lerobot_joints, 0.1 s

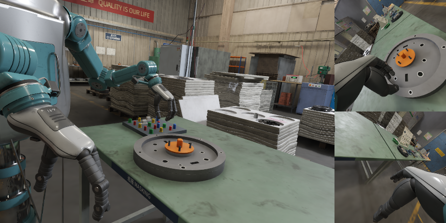R joints 19 11 -11 121 6 -96 15, 473 -206 137, 0 0 -100, 100 0 0, 96, tips 15 -12 123, 21 106 124, 4 106 125. L joints -9 45 17 122 47 -71 6, 400 394 126, 2 0 -100, -99 13 -2, 27, tips 15 -26 124, 24 -68 126, 6 -68 125. Torso joints 352. Base. Camera 693 -434 342, -31 93 -21, 94 34 9
{"right_j1.pos": 19.3, "right_j2.pos": 11.2, "right_j3.pos": -11.4, "right_j4.pos": 120.6, "right_j5.pos": 5.8, "right_j6.pos": -95.7, "right_j7.pos": 15.5, "right_grip.pos": 100, "right_thumb_x.pos": 15.0, "right_thumb_y.pos": -12.0, "right_thumb_z.pos": 123.1, "right_index_x.pos": 21.2, "right_index_y.pos": 105.6, "right_index_z.pos": 124.3, "right_middle_x.pos": 4.0, "right_middle_y.pos": 106.3, "right_middle_z.pos": 125.3, "left_j1.pos": -9.4, "left_j2.pos": 45.5, "left_j3.pos": 16.8, "left_j4.pos": 122.5, "left_j5.pos": 47.2, "left_j6.pos": -71.3, "left_j7.pos": 5.5, "left_grip.pos": 28, "left_thumb_x.pos": 14.6, "left_thumb_y.pos": -26.4, "left_thumb_z.pos": 124.3, "left_index_x.pos": 23.8, "left_index_y.pos": -68.1, "left_index_z.pos": 125.6, "left_middle_x.pos": 5.9, "left_middle_y.pos": -68.0, "left_middle_z.pos": 125.5, "t1.pos": 352.0, "forward.pos": 0.0, "left.pos": 0.0, "turn_left.pos": 0.0}

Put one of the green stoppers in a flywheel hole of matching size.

{"right_j1.pos": 19.4, "right_j2.pos": 11.2, "right_j3.pos": -11.4, "right_j4.pos": 120.6, "right_j5.pos": 5.7, "right_j6.pos": -95.8, "right_j7.pos": 15.5, "right_grip.pos": 100, "right_thumb_x.pos": 15.0, "right_thumb_y.pos": -12.0, "right_thumb_z.pos": 123.1, "right_index_x.pos": 21.2, "right_index_y.pos": 105.6, "right_index_z.pos": 124.3, "right_middle_x.pos": 4.0, "right_middle_y.pos": 106.3, "right_middle_z.pos": 125.3, "left_j1.pos": -21.4, "left_j2.pos": 43.7, "left_j3.pos": 28.4, "left_j4.pos": 123.0, "left_j5.pos": 52.8, "left_j6.pos": -68.0, "left_j7.pos": -2.1, "left_grip.pos": 28, "left_thumb_x.pos": 14.7, "left_thumb_y.pos": -26.2, "left_thumb_z.pos": 124.3, "left_index_x.pos": 23.9, "left_index_y.pos": -68.4, "left_index_z.pos": 125.5, "left_middle_x.pos": 5.9, "left_middle_y.pos": -68.1, "left_middle_z.pos": 125.4, "t1.pos": 351.7, "forward.pos": 0.2, "left.pos": 0.0, "turn_left.pos": 0.0}
